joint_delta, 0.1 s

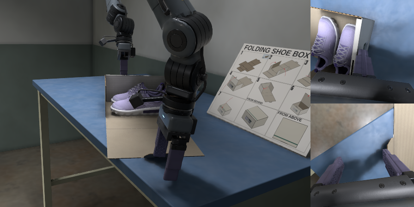R joints -25 51 -15 63 -44 -18 46, 100 -553 26, -14 3 -99, -15 99 5, 93. L joints -36 34 -60 107 12 -42 58, -22 57 110, 3 -33 -94, -10 94 -33, 0. Torso joints 709. Base. Camera 30 -1165 328, 7 96 -26, 100 -5 5

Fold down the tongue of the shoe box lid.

R465496526498515580488501 L501498499499499502500501 B500500500
